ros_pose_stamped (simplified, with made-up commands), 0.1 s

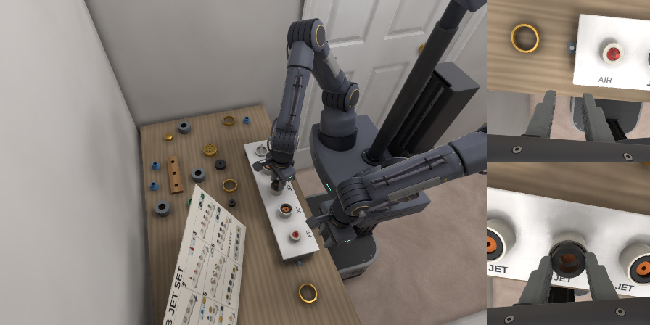R 381 37 932, 0 0 -100, 26 -97 0, 35. L 332 297 1007, 9 0 -100, 0 -100 0, 29. Base. Camera 648 570 1812, -16 -59 -79, -97 25 0
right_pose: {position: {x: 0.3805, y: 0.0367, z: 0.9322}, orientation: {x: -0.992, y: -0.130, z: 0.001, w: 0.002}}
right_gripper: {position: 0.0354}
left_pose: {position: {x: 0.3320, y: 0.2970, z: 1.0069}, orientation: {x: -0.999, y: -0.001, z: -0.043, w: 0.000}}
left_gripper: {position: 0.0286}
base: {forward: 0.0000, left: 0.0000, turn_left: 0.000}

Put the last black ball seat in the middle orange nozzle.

right_pose: {position: {x: 0.3805, y: 0.0375, z: 0.9279}, orientation: {x: -0.991, y: -0.130, z: 0.001, w: 0.002}}
right_gripper: {position: 0.0000}
base: {forward: -0.0002, left: 0.0000, turn_left: 0.000}
